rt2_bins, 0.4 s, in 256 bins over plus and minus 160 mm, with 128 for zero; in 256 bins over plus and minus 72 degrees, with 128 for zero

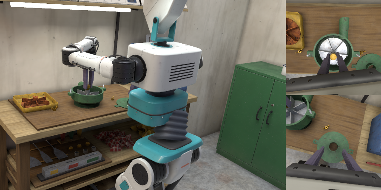R 383 -195 96, 34 2 -94, 5 -100 0, 77. L 540 40 120, 0 0 -100, 8 -100 0, 26. Base. Camera -802 1047 708, 63 -70 -34, -71 -70 12

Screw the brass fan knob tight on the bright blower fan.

0 128 128 128 128 128 128 101 128 128 128 128 128 41 254 128 128 128
